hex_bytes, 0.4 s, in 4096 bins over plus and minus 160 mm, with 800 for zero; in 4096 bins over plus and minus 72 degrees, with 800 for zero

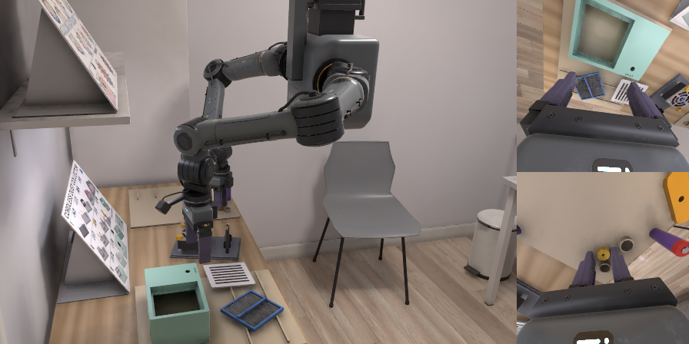R -123 800 1705, 0 100 0, 46 0 89, 31. L -133 615 1055, 0 100 0, -41 0 91, 94. Base. Camera 1653, 1 36 93, 100 -2 0

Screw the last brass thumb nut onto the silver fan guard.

7F880286C7FE800813AC7800800800800800800000800800800
